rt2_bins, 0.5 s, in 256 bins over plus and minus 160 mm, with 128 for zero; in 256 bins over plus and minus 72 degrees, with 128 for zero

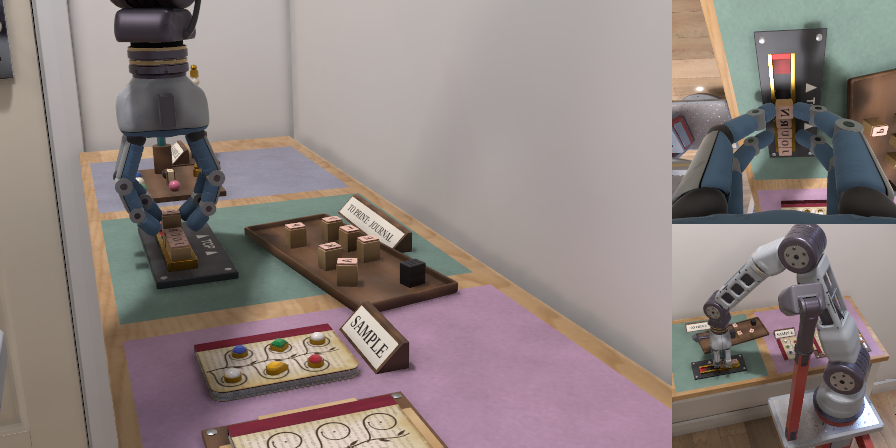R 575 347 48, 0 0 -100, 100 -1 0, 16, tips 18 -15 146, 18 17 145, -18 21 147, -18 -21 147. Camera 488 -463 288, 31 90 -30, 95 -33 -1

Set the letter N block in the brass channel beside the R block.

0 127 127 123 128 128 128 254 128 128 128 128 128 128 128 128 128 128 128 128
